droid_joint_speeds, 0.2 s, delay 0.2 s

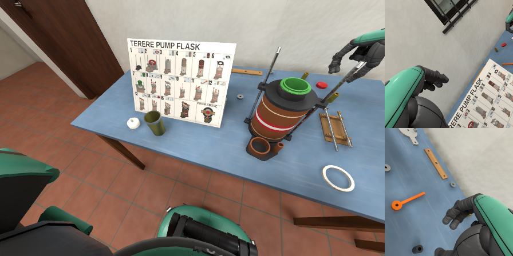R joints 99 53 -72 77 87 -67 -7, 664 -277 196, -1 -1 -100, 87 49 -2, 38, tips 15 20 125, 24 73 125, 6 73 125, -10 41 66, -21 39 60. L joints 77 74 0 99 105 -97 -6, 432 370 471, 30 -21 -93, -76 54 -36, 96, tips 15 12 123, 21 -106 124, 4 -106 125, -13 -107 122, -28 -104 102. Torso joints 160. Base. Head 19 41. Camera 179 27 450, 53 24 -81, 31 -95 -8

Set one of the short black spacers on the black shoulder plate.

[-0.41, -0.05, 0.04, -0.18, 0.06, 0.38, -0.42, 0.61, 0.000, 0.000, 0.000, 0.000, 0.000, 0.000, 0.000, 0.000, 0.000, 0.000, 0.000, 0.000, 0.000, 0.000, 0.000, -0.02, 0.01, 0.02, 0.00, 0.01, 0.00, 0.00, 0.00, 0.000, 0.000, 0.000, 0.000, 0.000, 0.000, 0.000, 0.000, 0.000, 0.000, 0.000, 0.000, 0.000, 0.000, 0.000, 0.000, 0.000, 0.000, 0.00, 0.00, 0.00]
